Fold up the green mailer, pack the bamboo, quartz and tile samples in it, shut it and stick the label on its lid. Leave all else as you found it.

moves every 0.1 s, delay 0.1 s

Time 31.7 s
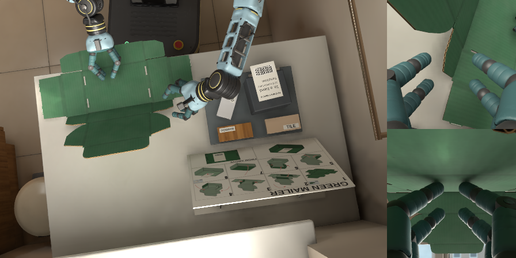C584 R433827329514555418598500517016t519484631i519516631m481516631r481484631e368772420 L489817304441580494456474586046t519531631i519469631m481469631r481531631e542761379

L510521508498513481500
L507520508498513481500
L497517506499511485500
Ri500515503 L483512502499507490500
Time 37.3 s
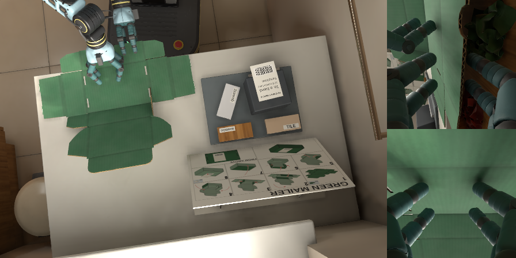C584 R433828328509585447599500516056t519464630i519536630m481531631r481469631e370771405 L450834348515530406495595530029t519522631i519477631m481476631r481523631e506777403

Rt500509500i500486499m500485497r500515497 Lt500495500i500505500m500504500r500495500
Rt500521497i500468493m500472491r500528491 L501500497t500495500i500505500m500504500r500495500
Rt500530492i500455484m500463483r500537483 Lt500495500i500505500m500504500r500495500
Rt500524494i500464488m500479490r500521490 Lt500495500i500505500m500504500r500495500
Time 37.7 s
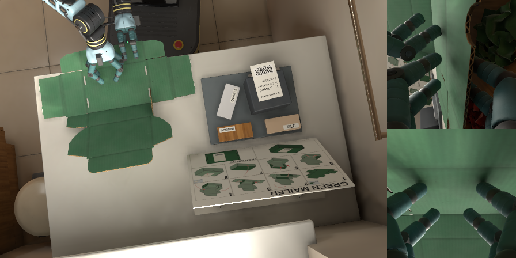C584 R433828328509585448599500516034t518474629i519524629m481512627r481488627e370771405 L451834346516528405496596527018t519516631i519482631m481480631r481518631e505776402

Rt500506500i500493499m500501501r500499501 Lt500495500i500505500m500504500r500495500
Rt500479508i500530511m500526508r500474508 Lt500495500i500505500m500504500r500495500
Rt501473508m500525507r500475507 Lt500495500i500505500m500504500r500495500
Rt501470507i500524506 Lt500495500i500505500m500504500r500495500
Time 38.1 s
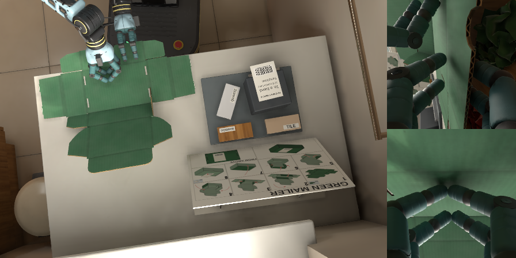C584 R433828328509585448599500516012t518484627i519513627m481517629r481483629e370771405 L450834346516528405496596527006t519510631i519488631m481485631r481512631e505776402

R498504499t501474503i500520503 Lt500499500i500505500m500504501r500495500
R494490498503501500500t501477502i500516502 Li500505500m500504501r500495500
R490474496505503499500t502481501i500513501 L499500499501500500500i500500499m500505500r500499499
R483468493507507495500t501494500i500506501 L500499500507500501500i500500499m500506499r500500499
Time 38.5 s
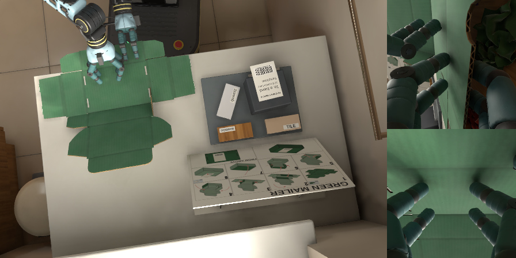C584 R433827328508586449599500515061t519457632i519534631m481531631r481469631e370771404 L451834346516528405496596528002t519509631i519491632m481489631r481508632e506776402

R475473492508512492500t500511499i500497500 L501498502514500502500m500506499
R468481491509516490500t499515499i500494500 L501496504520500504500t500494497i500510496m500508496r500490496e522500494
R465485490510517490500 L500495504522500504500t500483491i500525486m500523486r500474485
R464487490510518490500t500506500 L500495503522500504500t500475484i500536474m500535474r500462473
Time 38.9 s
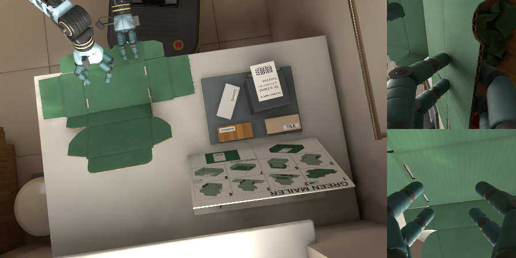C584 R422817325510590458599488498050t519466631i519533631m481531631r481469631e365768403 L450833347514547413493588546000t519508631i519493630m481493630r481508631e512777400

R463487489510517490500 L500495503522500504500t500473482i500538471m500537471r500461469
R463487490509517490500t500501500 L500495503522500504500i500537472m500536472
R465488490509518490500 L500495503523500504500
R473493489509519492500 L500496503523500504500
